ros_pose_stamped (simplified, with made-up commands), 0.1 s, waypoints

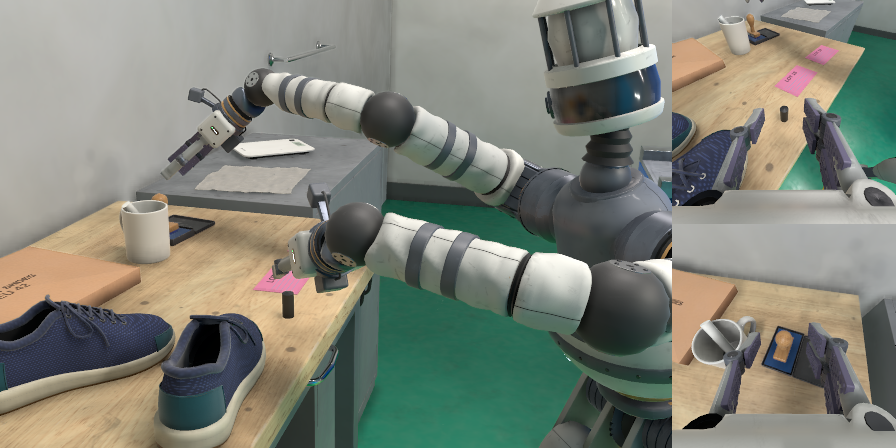R 595 -540 1045, 68 -33 -66, -43 -90 0, 60. L 495 -63 1006, 0 -87 -50, -100 0 0, 50. Camera 764 806 1376, -33 -89 -32, -94 34 0
right_pose: {position: {x: 0.5950, y: -0.5401, z: 1.0454}, orientation: {x: 0.888, y: -0.202, z: 0.403, w: 0.092}}
right_gripper: {position: 0.0597}
left_pose: {position: {x: 0.4949, y: -0.0635, z: 1.0061}, orientation: {x: 0.612, y: -0.612, z: 0.356, w: 0.353}}
left_gripper: {position: 0.0498}

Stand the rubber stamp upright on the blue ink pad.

right_pose: {position: {x: 0.5911, y: -0.5380, z: 1.0547}, orientation: {x: 0.890, y: -0.198, z: 0.401, w: 0.091}}
left_pose: {position: {x: 0.4951, y: -0.0635, z: 1.0063}, orientation: {x: 0.608, y: -0.616, z: 0.356, w: 0.351}}
